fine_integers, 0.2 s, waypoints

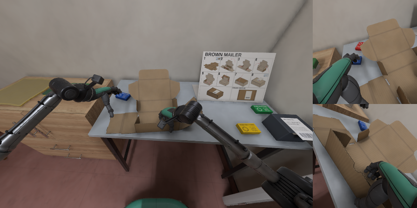R 475 -53 15, 2 0 -100, 88 47 2, 70, tips 15 6 124, 22 96 125, 3 86 124, -13 86 121, -27 86 110. L 527 189 112, 2 -43 -90, -100 -5 0, 96, tips 15 36 107, 21 -130 107, 4 -131 108, -13 -130 104, -30 -123 85. Base. Head 0 34. Camera 153 0 468, 73 0 -69, 0 -100 0
47540,-5257,1501,16109,26809,178,6999,1496,590,12424,2164,9570,12497,334,8607,12352,-1251,8583,12147,-2695,8556,11026,52701,18933,11152,20259,-19343,4597,9600,1527,3587,10661,2136,-12958,10706,386,-13069,10771,-1257,-13048,10435,-3038,-12348,8534,0,0,0,-18,6012

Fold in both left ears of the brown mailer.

47463,-5511,-432,16293,27061,-699,5489,1531,2063,12405,2033,8788,12610,419,8374,12494,-1254,8562,12147,-2793,8677,10961,52982,18900,10920,20261,-19304,4508,9584,1521,3586,10658,2132,-12961,10699,390,-13073,10763,-1250,-13051,10427,-3096,-12495,8327,-18,-3,2,-15,6006
